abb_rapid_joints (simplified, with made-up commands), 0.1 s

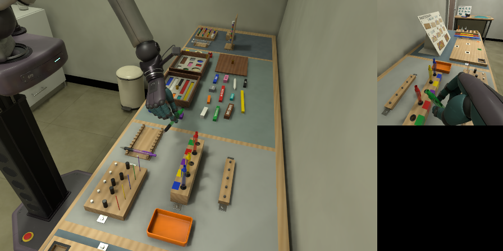R joints -32 52 -11 103 106 -41 14, 582 55 158, 58 0 -82, 0 -100 0, 0, tips 15 36 124, 16 57 126, 6 44 66, -10 42 59, -21 40 54. Torso joints 823. Base. Camera 752 -544 649, -16 75 -64, 97 25 5
MoveAbsJ [-32.5,52.3,-11.5,103.3,105.5,-40.9,13.7], v10, fine, tool0;
g_MoveTo 0.0;
Set_thumb [15.1,36.5,124.1];
Set_index [16.4,57.4,125.7];
Set_middle [6.3,44.2,66.5];
Set_ring [-9.6,41.7,59.3];
Set_little [-21.3,40.4,53.7];
Set_torso [823.1];
Set_base [0.0,0.0,0.0];

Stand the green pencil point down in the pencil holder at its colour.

MoveAbsJ [-38.7,57.1,-17.2,103.5,94.5,-40.5,35.2], v300, fine, tool0;
g_MoveTo 0.1;
Set_thumb [16.9,41.5,122.2];
Set_index [17.1,52.2,124.2];
Set_middle [6.2,44.0,66.3];
Set_ring [-9.7,41.9,59.3];
Set_little [-20.6,40.1,52.9];
Set_base [0.0,-0.1,0.0];
